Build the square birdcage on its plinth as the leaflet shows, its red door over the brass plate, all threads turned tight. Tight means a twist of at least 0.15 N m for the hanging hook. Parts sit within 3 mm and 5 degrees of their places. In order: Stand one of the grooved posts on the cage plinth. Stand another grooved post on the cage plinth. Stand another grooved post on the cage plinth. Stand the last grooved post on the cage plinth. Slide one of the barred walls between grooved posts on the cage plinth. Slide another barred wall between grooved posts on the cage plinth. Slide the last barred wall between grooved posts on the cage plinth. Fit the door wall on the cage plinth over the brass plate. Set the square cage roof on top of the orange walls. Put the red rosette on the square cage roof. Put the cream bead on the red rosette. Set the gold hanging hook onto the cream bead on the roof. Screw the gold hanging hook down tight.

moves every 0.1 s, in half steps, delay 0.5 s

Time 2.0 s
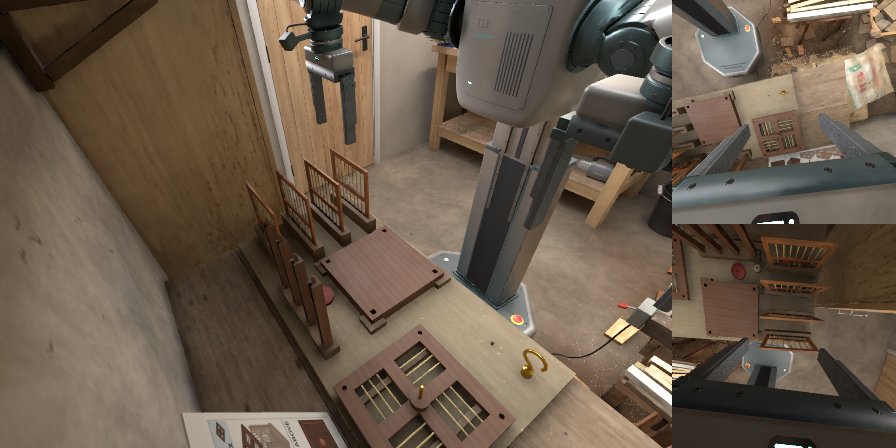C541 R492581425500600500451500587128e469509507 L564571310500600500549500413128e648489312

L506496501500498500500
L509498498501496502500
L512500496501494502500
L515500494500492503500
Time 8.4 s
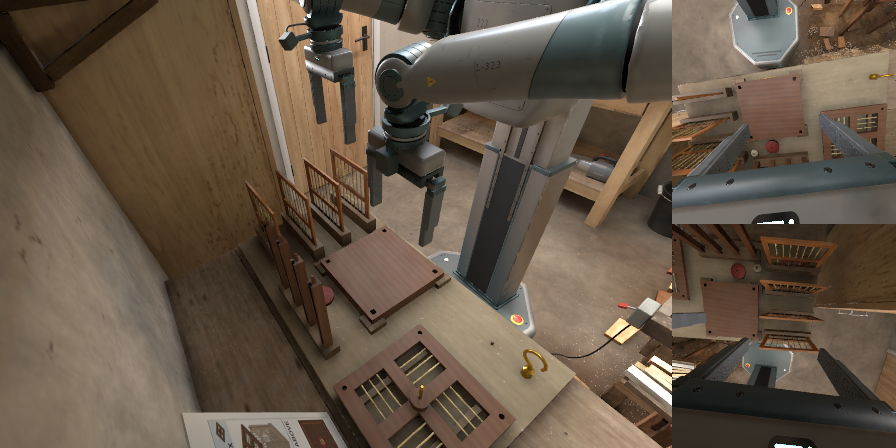C541 R492581425500600500451500587128e469508507 L521601365500600504555503417128e585514310

hold
hold
hold
hold
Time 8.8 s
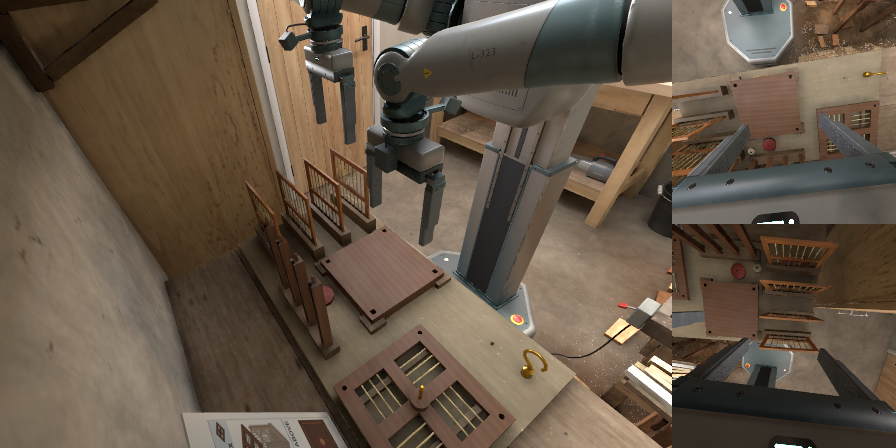C541 R492581425500600500451500587128e469508507 L520601364500600500555500417128e584512311

L504498502
L505496504
hold
hold
L501498502
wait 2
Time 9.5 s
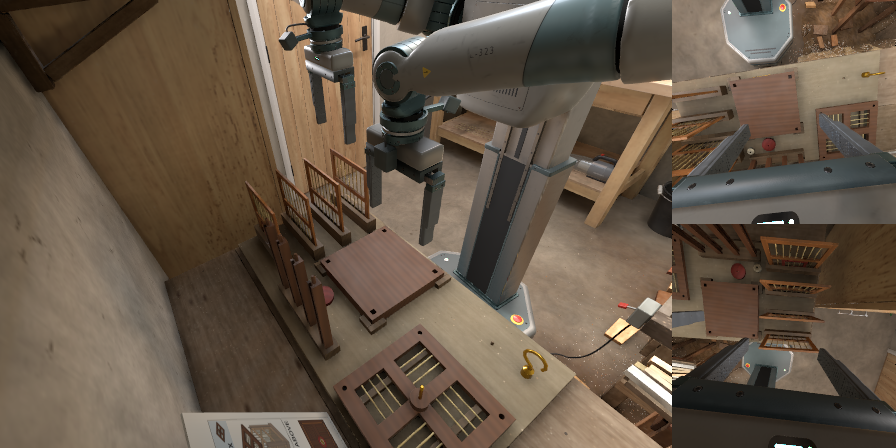C541 R492581425500600500451500587128e469508507 L521601364500600500555500417128e584512311

R498502517500514500460 L484506505500500500460
R493506533500532500460 L462516509498502501460
R482516566500562500460 L422532516498502501460
R473524593500588500460e504508595 L387546523498500501460
R467530615500608500460e509510618 L362558527500500500460
R465532622500618500484e515514626 L352562529500500500488
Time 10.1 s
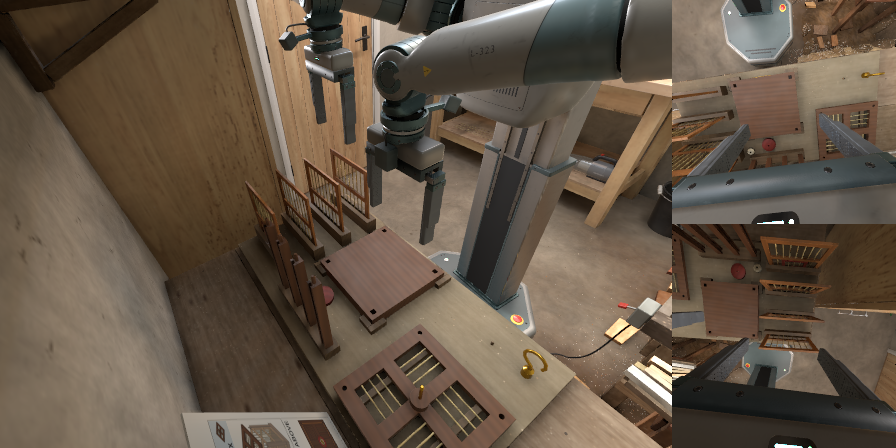C541 R492581426500600500452500587128e469508508 L521600364500600500555500417128e584512312

R466532624500620500500e520524626 L352562529
R468530620500618500500e526526623 L355562527500500503500
R472526609500608500500e529526611 L367556523
R477522592500592500500e528524594 L384550520
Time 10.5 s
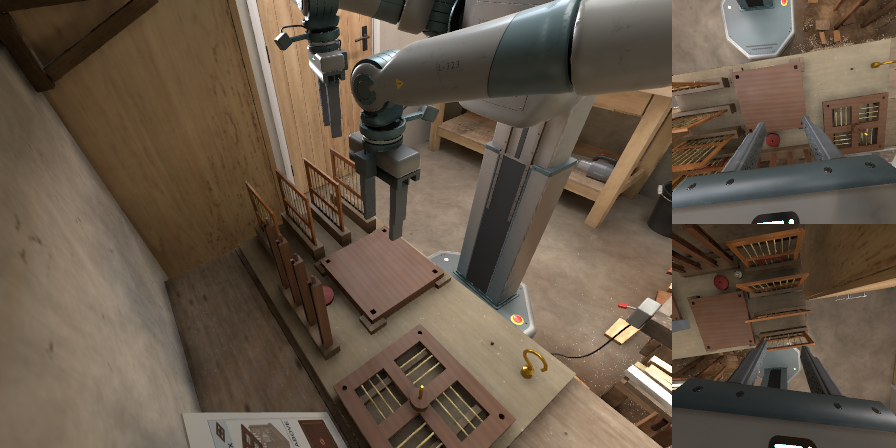C541 R489583434500600500479500598048e469509517 L510605365500600500555500416052e574515316

R483516568501568502500 L414536515
R491510544503546500500 L442524509
R497504522501524502500 L470510503
hold
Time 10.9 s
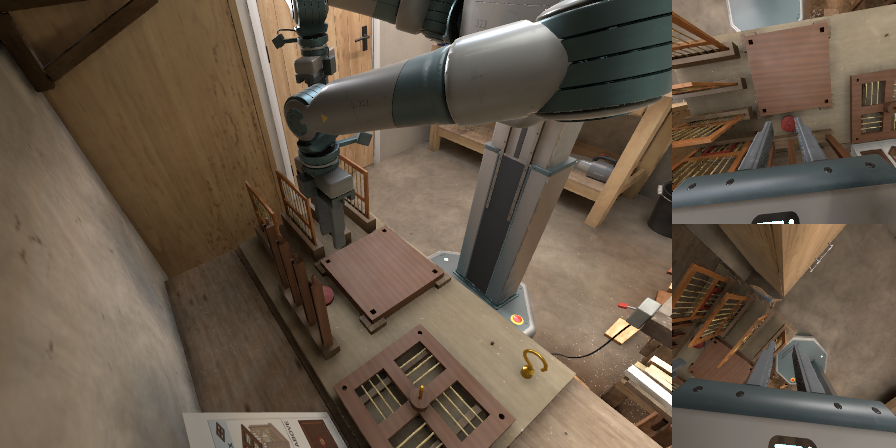C541 R482589455500600500547500588032e473512539 L484616370502600500555499416040e555524329

hold
hold
hold
hold
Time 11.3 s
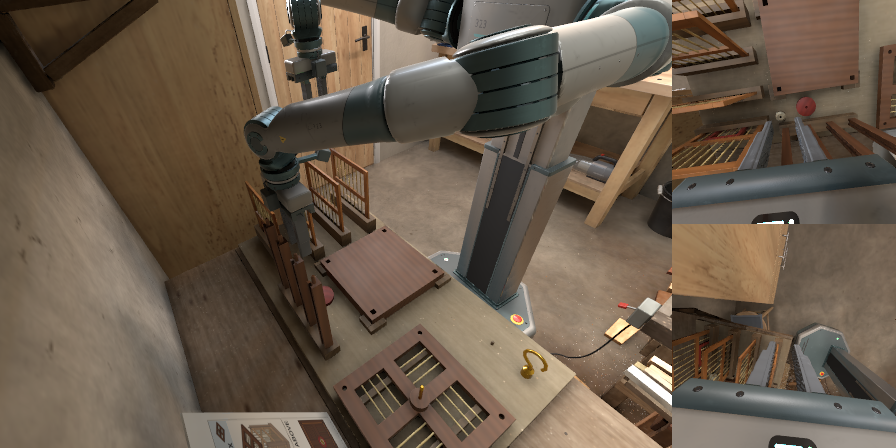C541 R478593469500600500582500557032e477516553 L467623373501600500555499416040e543534342

hold
R504496499 L503498498
hold
hold
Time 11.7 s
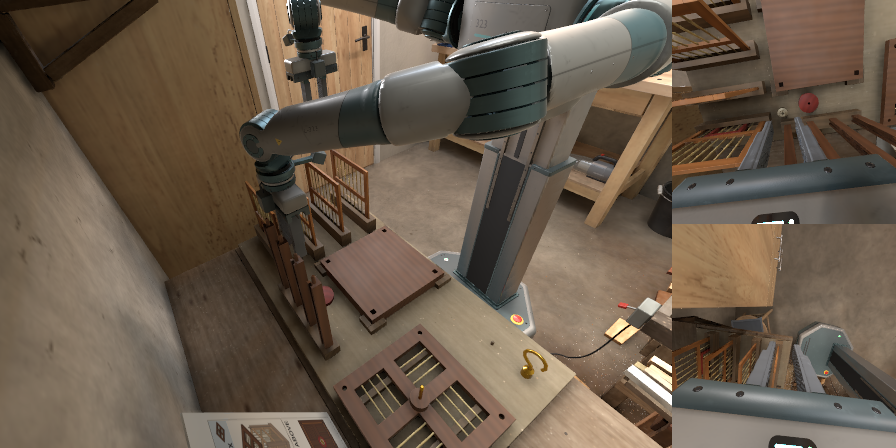C541 R478593469500600500583501555032e478516554 L466623373500600500555500416040e542534342

hold
L504498499
hold
L503498498
L493498490
L478498481
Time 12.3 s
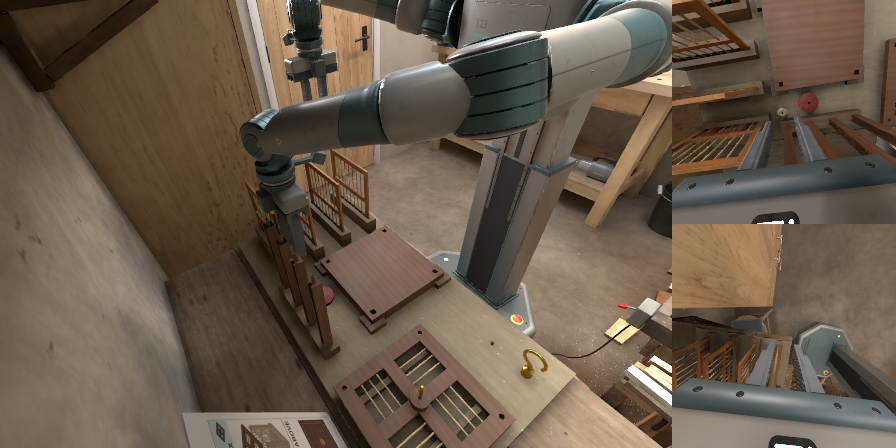C541 R478593469500600500583501555032e478516554 L466624373500600500555500416040e542534342

L465498474
L460498470
L468498474
L478498481
L490498490
hold
